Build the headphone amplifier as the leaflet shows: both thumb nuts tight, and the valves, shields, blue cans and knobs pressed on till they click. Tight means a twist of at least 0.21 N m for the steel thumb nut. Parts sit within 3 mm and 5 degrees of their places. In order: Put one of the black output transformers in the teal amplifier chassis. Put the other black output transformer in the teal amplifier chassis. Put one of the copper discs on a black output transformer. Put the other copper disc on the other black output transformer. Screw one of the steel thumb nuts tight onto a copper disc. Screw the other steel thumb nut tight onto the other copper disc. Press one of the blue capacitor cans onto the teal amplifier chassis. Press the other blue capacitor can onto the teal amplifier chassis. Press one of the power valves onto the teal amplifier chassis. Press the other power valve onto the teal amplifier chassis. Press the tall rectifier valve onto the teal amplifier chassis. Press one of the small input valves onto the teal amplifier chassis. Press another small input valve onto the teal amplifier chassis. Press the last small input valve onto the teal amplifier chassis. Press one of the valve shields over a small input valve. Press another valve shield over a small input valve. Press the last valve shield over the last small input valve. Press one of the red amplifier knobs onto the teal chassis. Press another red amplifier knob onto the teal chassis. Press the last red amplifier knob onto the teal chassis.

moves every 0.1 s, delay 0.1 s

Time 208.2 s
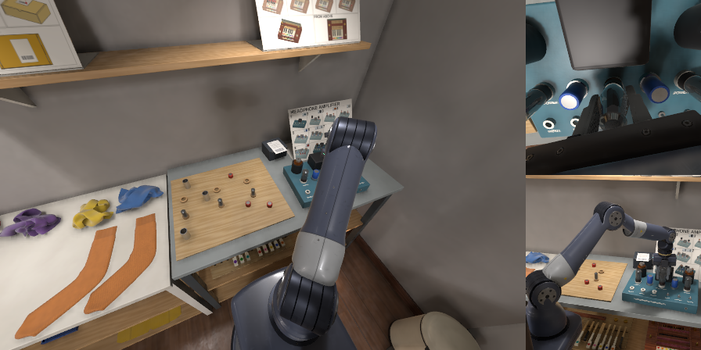C546 R581655408501600499587500549038e551561337

R500510499
R500512499
R500513499
R500515499
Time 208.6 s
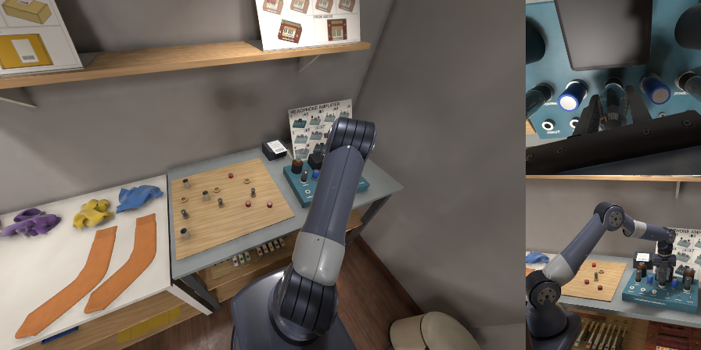C546 R581656408501600500587500549038e552562338

R500500500500500500500
hold
hold
hold
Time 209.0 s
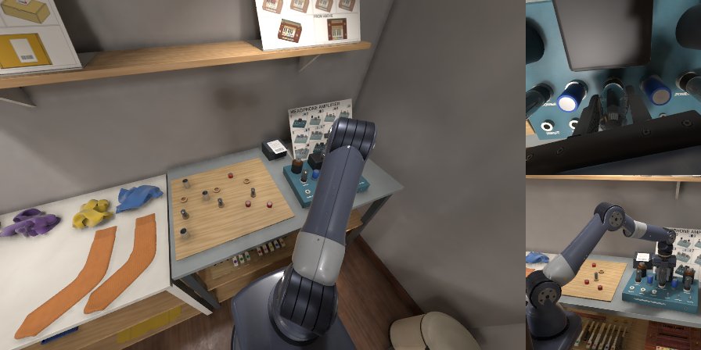C546 R581656408500600500587500549038e551562337

hold
hold
R500500499500500500513
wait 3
R499498499
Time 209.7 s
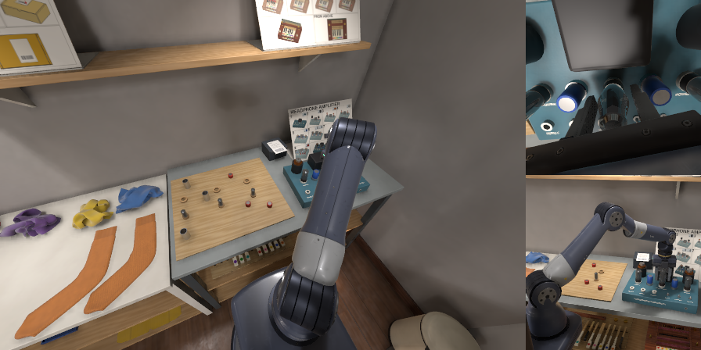C546 R581656408500600499587500549051e552562337

R499490499
R500480499
R500469499
R499462498500501500487
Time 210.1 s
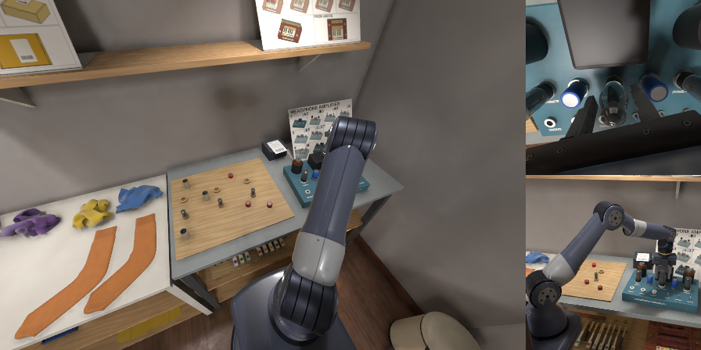C546 R581650408500600499587500549051e551559335

R491462494
R480468488
R466482481
R457497476
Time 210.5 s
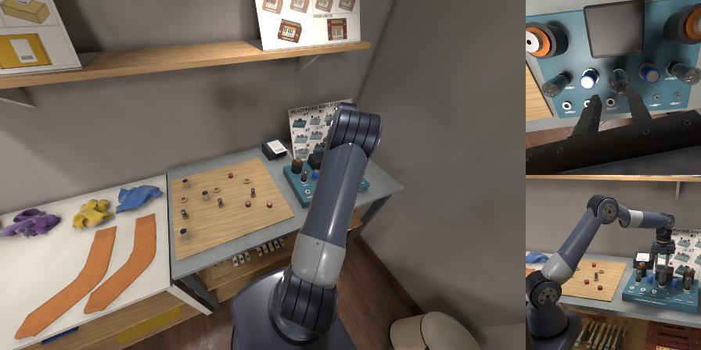C546 R575636405500600500588500548038e545550328

R452505475
R451506475
R451506476500501501500
R450506477
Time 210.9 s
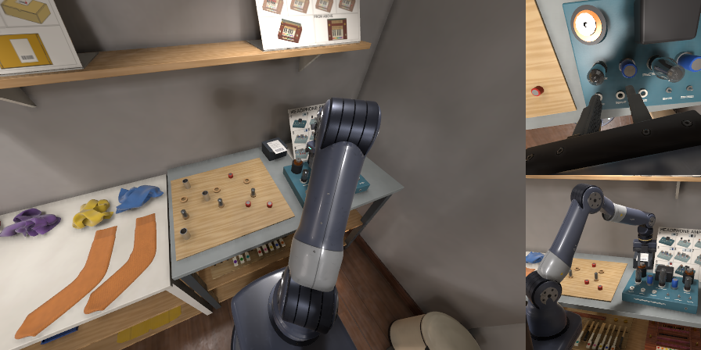C546 R554638394501600500588500548038e535541319

R450506479
R450506480
R450506480500501500500
R449506481
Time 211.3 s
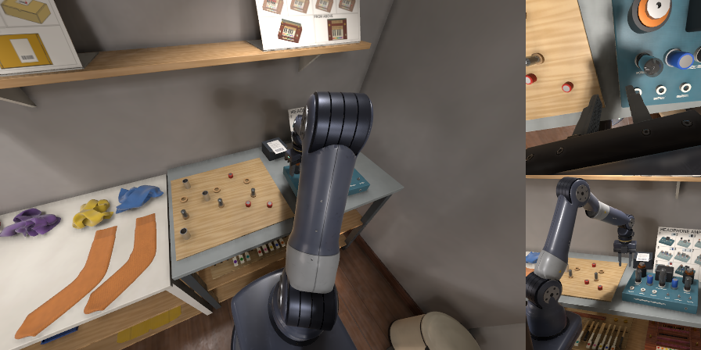C546 R535640386500600500588500547038e528538314

R448507482
R449507483
R449506484499501501500
R449506485
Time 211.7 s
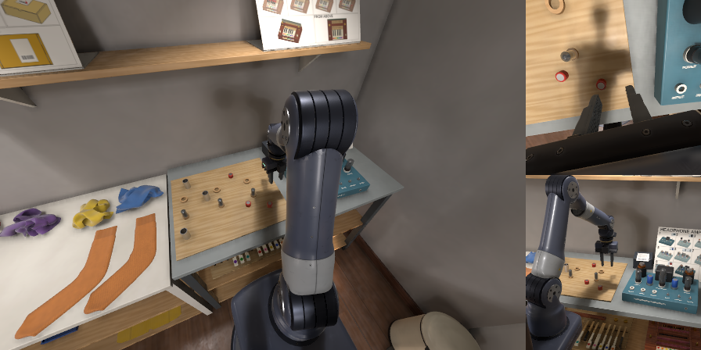C546 R509644378501600500589499546038e518536310

R448506485
R448506485
R447507486500501501500
R448507488
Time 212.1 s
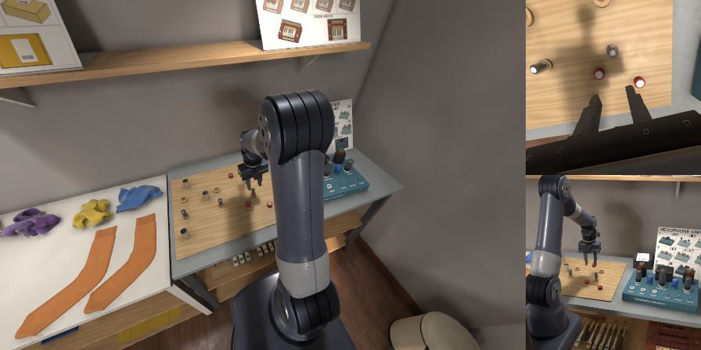C546 R487647371501600499589499545038e509537309

R448506488
R447506487
R448506487
R447506487500501501500
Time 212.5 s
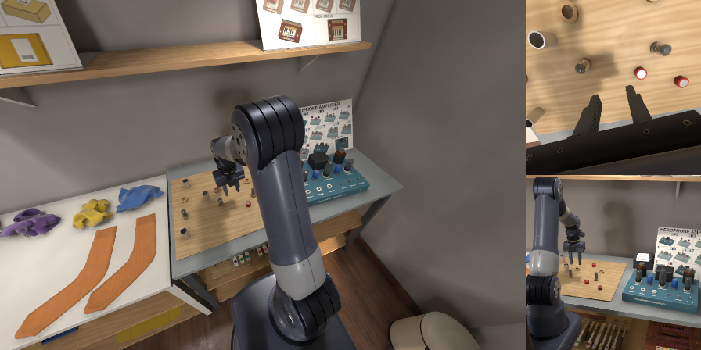C546 R463650366501600499589499545038e498540310

R448506487
R448507487
R448506488
R448506487
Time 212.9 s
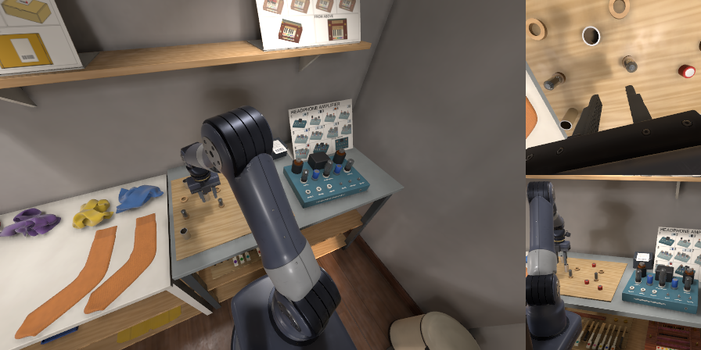C546 R443652361501600500590500544038e489544311

R451507488500501501500
R454508489
R467511492
R483513495
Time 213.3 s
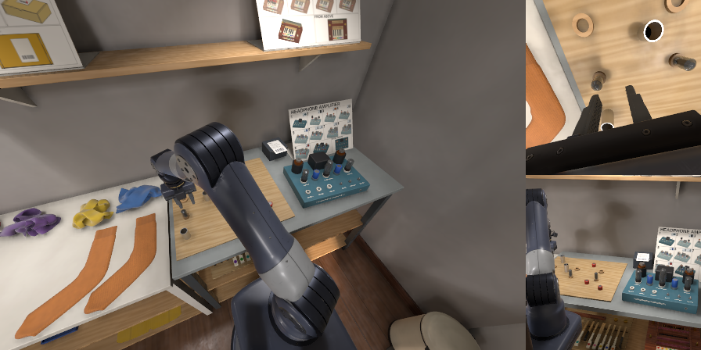C546 R421656356501600500590500543038e476552311

R494508498
R499502499
hold
hold
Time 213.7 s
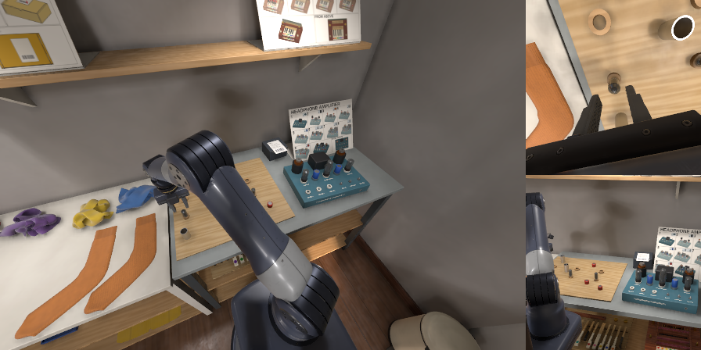C546 R416660355500600500590500543038e472556311

hold
hold
R503499500
hold
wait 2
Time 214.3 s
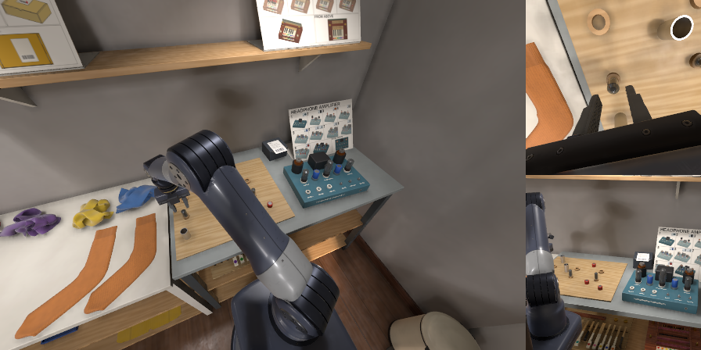C546 R416660355500600500590500543038e472555311

R501505501
R501513501
R501519500
R501521500
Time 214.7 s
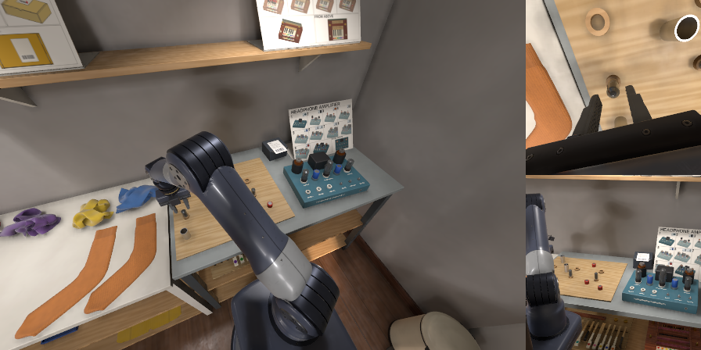C546 R416665356500600500590500543038e471558313

R501518500
R502514500
R502507500
R501501500
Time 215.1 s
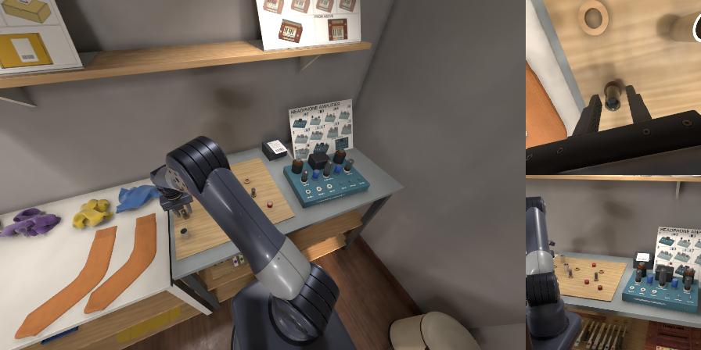C546 R416671356500600500590500543038e469561314

hold
R501499499500500500471
hold
hold
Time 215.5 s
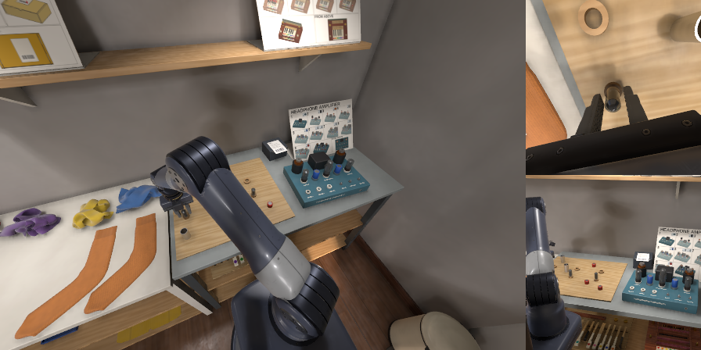C546 R416671356500600500590500543023e469561314

hold
hold
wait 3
R502489500
R505479500
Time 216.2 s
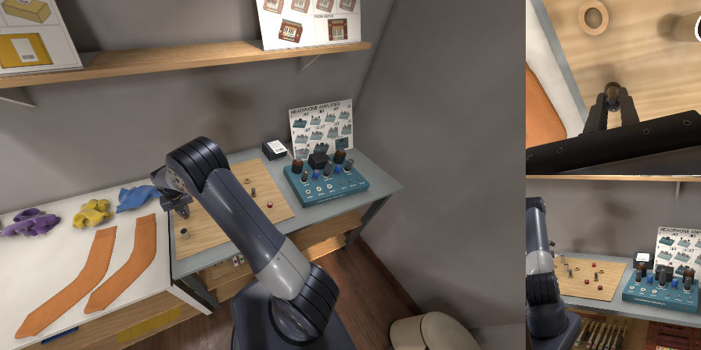C546 R416671356500600499590500543019e469560314

R519475500
R535477499500501500500
R546483500
R551490501
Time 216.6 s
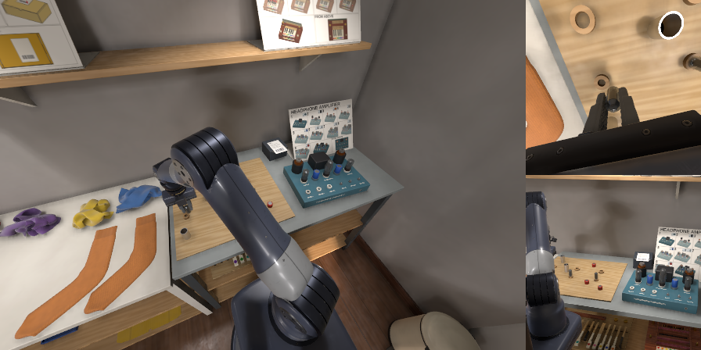C546 R426661356500600500591500542019e479550311

R553494502500501499500
R554494503
R554494504
R554494505500501500500
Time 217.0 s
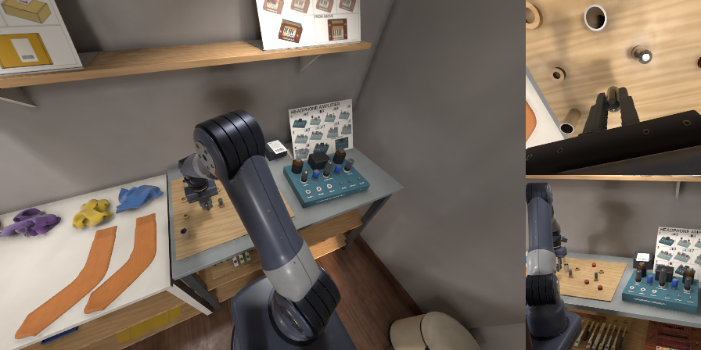C546 R449659357500600500591500542019e492542310

R553494507
R553494508500501499500
R553494508
R553494509500501499500
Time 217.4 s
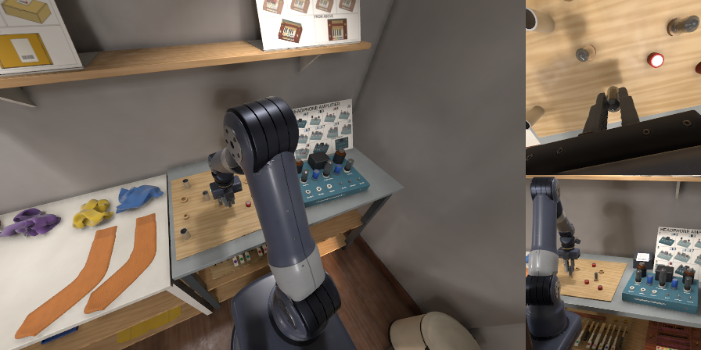C546 R472656360500600500592500540019e504537308

R553494510
R553494511
R552495512500501500500
R552494513
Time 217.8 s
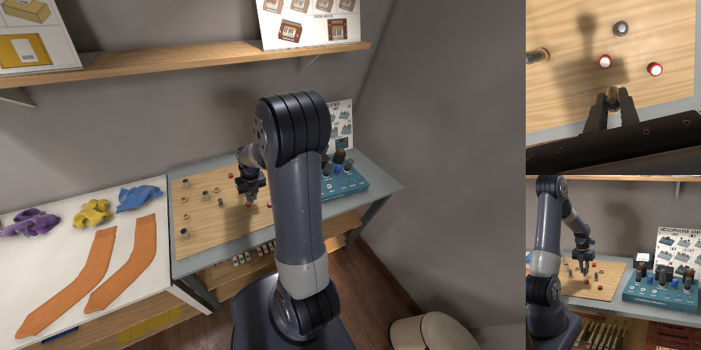C546 R495654364500600499592501540019e514535308

R551494514500501499500
R552494515
R552495515500501499500
R551494515
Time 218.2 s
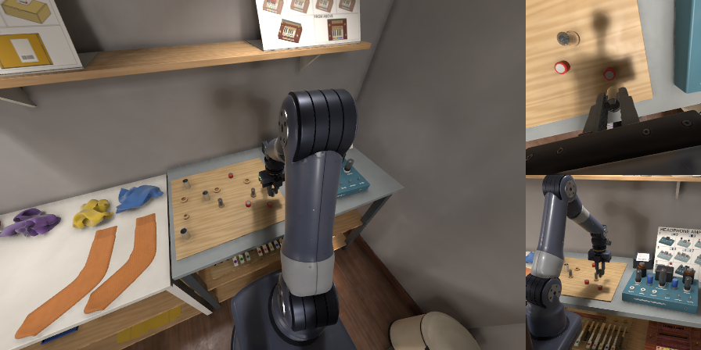C546 R517652370499600499592501538019e523535310

R551494515
R551494515501501499500
R551495515
R551495515500501499500
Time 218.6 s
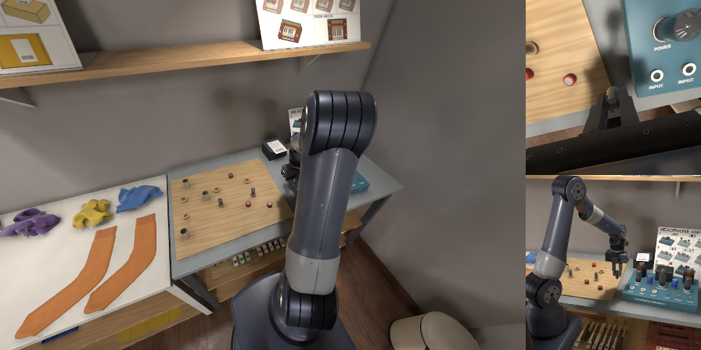C546 R539649377500600500593500537019e532537313

R551494515
R551494514500501500500
R551497514
R550501515500501499500
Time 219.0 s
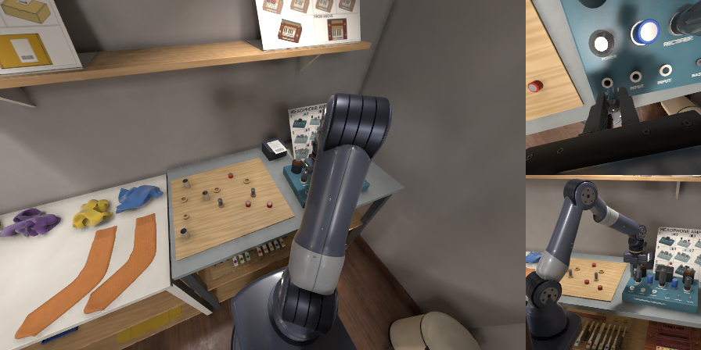C546 R562647383499600499593501536019e541541318

R545509513
R536516510
R522520506
R509519502
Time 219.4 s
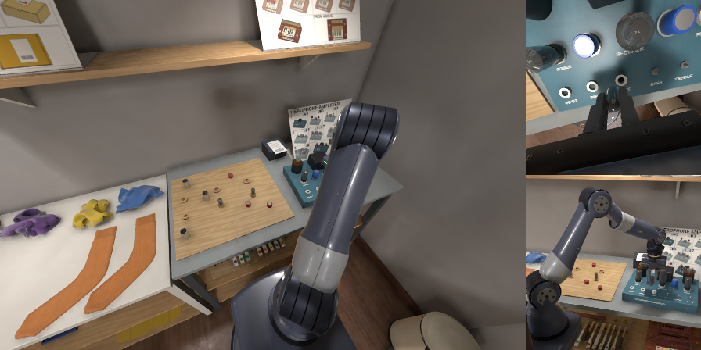C546 R580652388500600499594501535019e550549325

R501510500
hold
hold
hold
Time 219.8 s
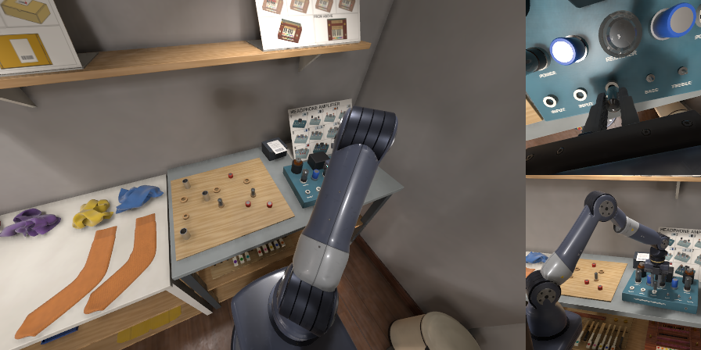C546 R581656389500600499594500535019e550550326

hold
R499500499
R498500499
R498500499
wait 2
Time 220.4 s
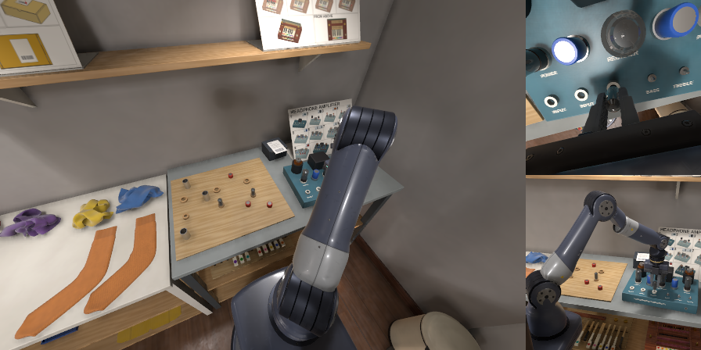C546 R580656389500600499594500535019e550550326

hold
R500501499
R500504500
R500505500
R500505500
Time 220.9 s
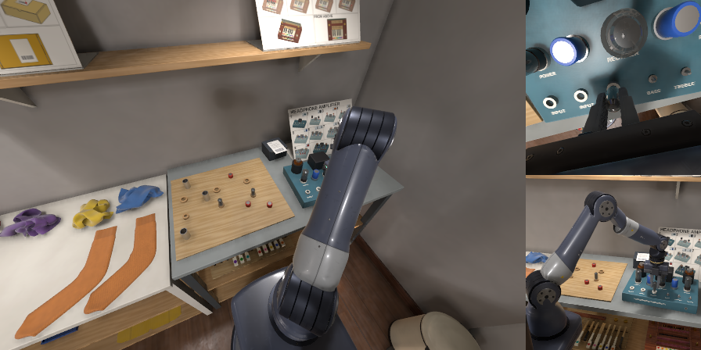C546 R580658389500600499594500535019e550550326

R500505499
R500506500501501500500
R500507500
R500509500
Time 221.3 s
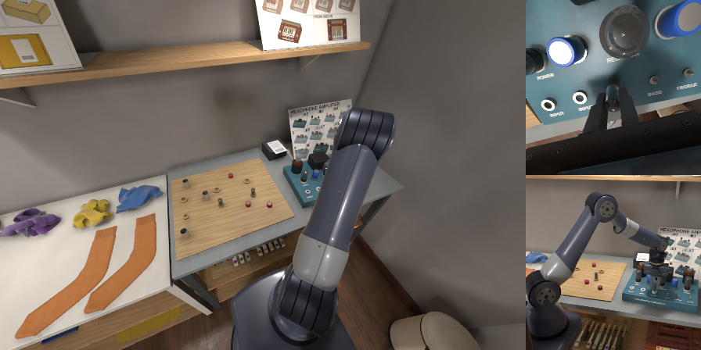C546 R580659389500600500594500534019e551551327

R500511500
R500512500
R500511500
R500500500
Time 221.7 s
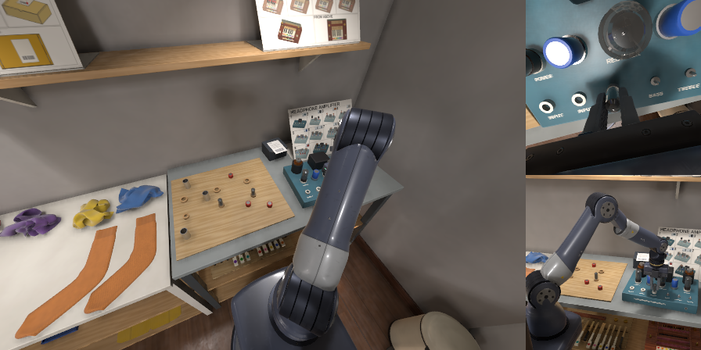C546 R580660389500600500594500534019e551551328

hold
hold
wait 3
R500500500500500500512
hold
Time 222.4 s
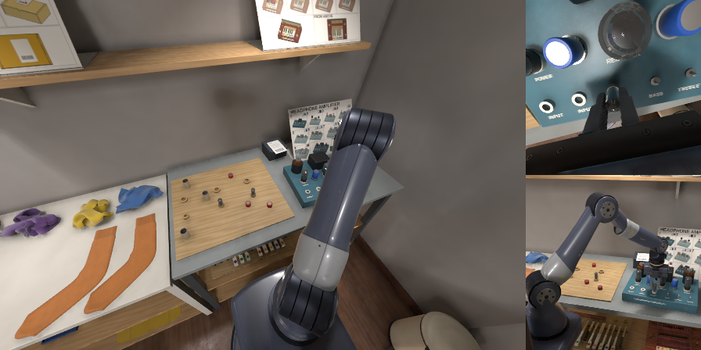C546 R580660389500600499594500534020e551551328

hold
hold
R499494499
R499483499
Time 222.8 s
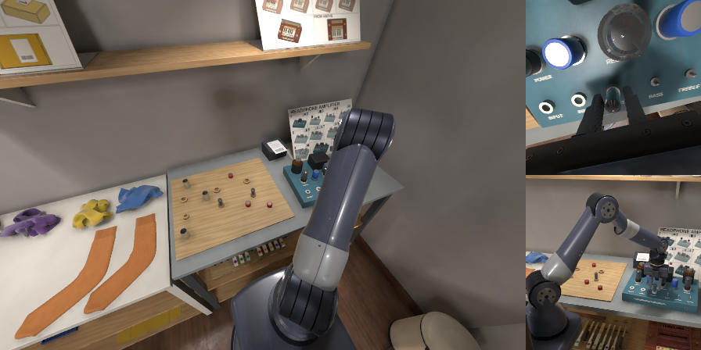C546 R580659389500600499594500534031e551551327

R494474498500499500507
R485469497
R470474495
R456488493
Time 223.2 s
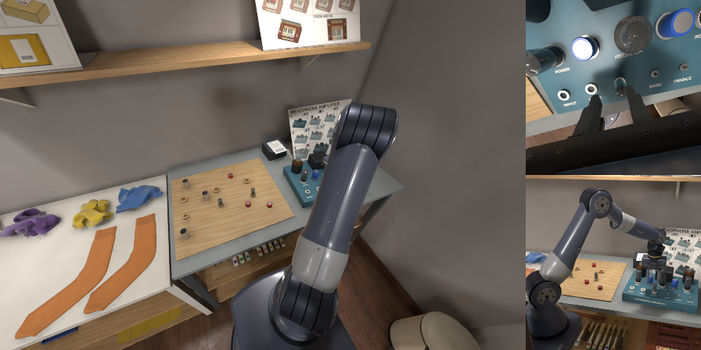C546 R575649388500600499594500535038e548547323

R447499492500499500500
R445503491
R445503491500499500500
R445504491500499501500
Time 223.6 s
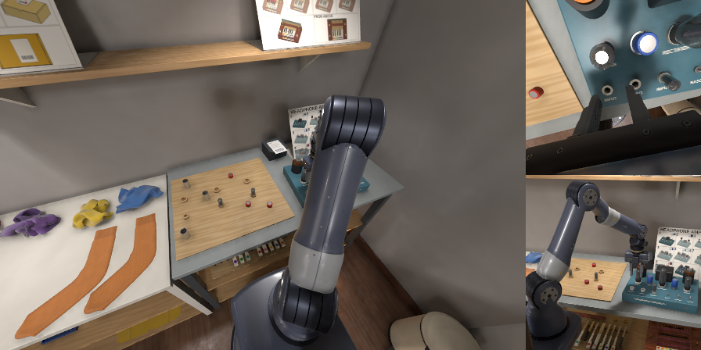C546 R550648384501600499593499536038e535540318

R445504492500498501500
R446504492
R445504491
R445504491500499501500
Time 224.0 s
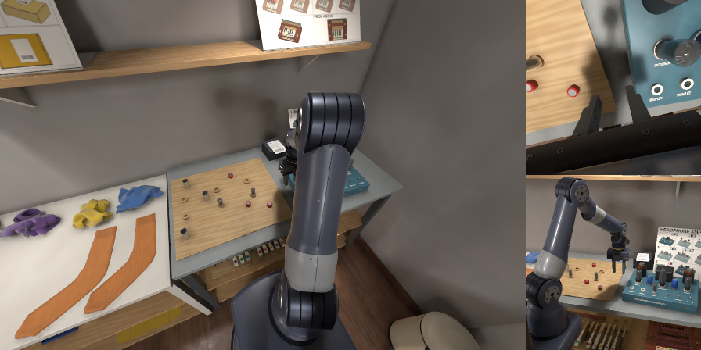C546 R526650381501600499593500538038e525538316

R445503492
R445503492500499501500
R446504492
R446504492500498501500
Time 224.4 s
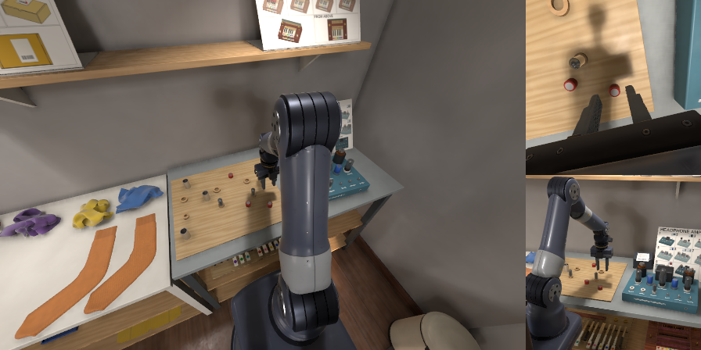C546 R505652378501600500592500539038e517538315

R446504492
R445504491
R445504491500499500500
R445503492
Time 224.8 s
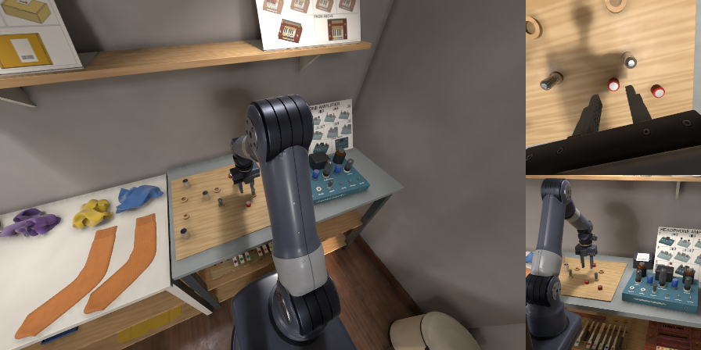C546 R477654374501600500591499541038e504541315

R447504492500499501500
R450505492500499501500
R459507494500499501500
R474512496500499501500
